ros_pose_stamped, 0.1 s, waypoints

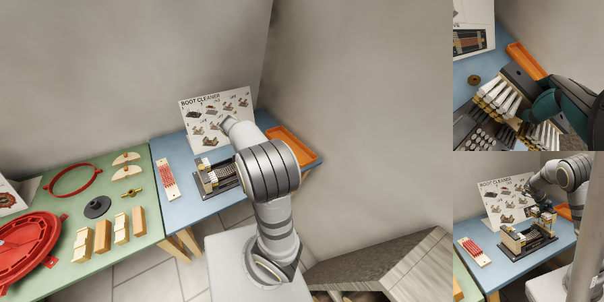R 463 -73 137, 0 0 -100, 21 -98 0, 24, tips 13 21 104, 20 58 105, 5 58 105. Base. Camera 17 140 658, 66 -16 -74, -23 -97 0
pose: {position: {x: 0.4633, y: -0.0730, z: 0.1370}, orientation: {x: -0.994, y: -0.105, z: -0.002, w: 0.001}}
gripper: {position: 0.0243}
thumb: {thumb_x: 0.0128, thumb_y: 0.0209, thumb_z: 0.1041}
index: {index_x: 0.0196, index_y: 0.0579, index_z: 0.1048}
middle: {middle_x: 0.0050, middle_y: 0.0579, middle_z: 0.1048}
base: {forward: 0.0000, left: 0.0000, turn_left: 0.000}

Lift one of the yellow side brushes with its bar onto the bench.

pose: {position: {x: 0.4631, y: -0.0724, z: 0.1728}, orientation: {x: -0.995, y: -0.104, z: -0.001, w: 0.001}}
gripper: {position: 0.0096}
thumb: {thumb_x: 0.0149, thumb_y: 0.0461, thumb_z: 0.0952}
index: {index_x: 0.0183, index_y: 0.0456, index_z: 0.1012}
middle: {middle_x: 0.0046, middle_y: 0.0456, middle_z: 0.1002}
base: {forward: 0.0007, left: -0.0001, turn_left: -0.001}
